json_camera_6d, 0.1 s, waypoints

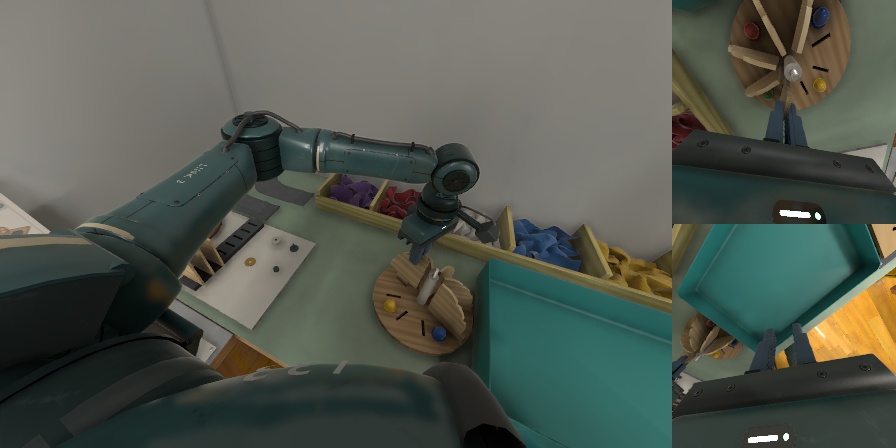R 466 124 196, -1 74 68, 56 57 -61, 24. L 173 71 478, 0 73 68, -83 38 -40, 4. Base. Head 26 43. Camera 1325, 0 -73 -68
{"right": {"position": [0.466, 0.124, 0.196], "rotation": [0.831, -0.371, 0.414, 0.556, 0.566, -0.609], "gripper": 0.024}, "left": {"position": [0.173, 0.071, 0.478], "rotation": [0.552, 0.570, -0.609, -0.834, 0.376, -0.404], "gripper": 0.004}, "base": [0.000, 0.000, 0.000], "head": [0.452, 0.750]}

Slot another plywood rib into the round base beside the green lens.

{"right": {"position": [0.466, 0.124, 0.196], "rotation": [0.830, -0.373, 0.415, 0.558, 0.568, -0.605], "gripper": 0.024}, "left": {"position": [0.173, 0.075, 0.482], "rotation": [0.552, 0.570, -0.609, -0.834, 0.377, -0.403], "gripper": 0.000}, "base": [0.000, -0.001, 0.000], "head": [0.450, 0.747]}
